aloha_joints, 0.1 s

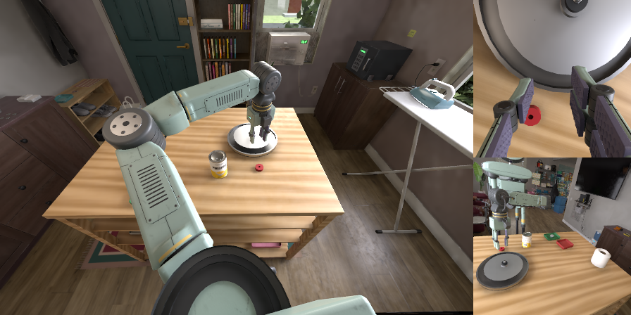R joints -30 103 81 100 82 91 -86, 720 -198 101, 13 -5 -99, 25 -97 8, 38. Torso joints 561. Base. Camera 235 -15 521, 67 -13 -73, -19 -98 0
[-0.523, 1.799, 1.414, 1.750, 1.424, 1.588, -1.508, 0.32, 0.561, 0.000, 0.000, 0.000]

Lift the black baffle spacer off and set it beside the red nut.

[-0.484, 1.783, 1.432, 1.642, 1.501, 1.550, -1.146, 0.32, 0.561, 0.000, 0.000, 0.000]
